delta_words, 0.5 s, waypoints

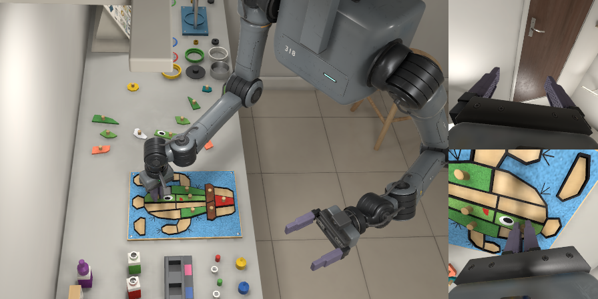R -96 1441 1042, 0 100 0, -83 0 -56, 11. L 265 1072 655, -87 3 -49, 49 0 -87, 94. Base. Camera 1470, 6 75 65, 100 -8 0

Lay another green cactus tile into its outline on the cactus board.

R up 1 open 12 B500500500
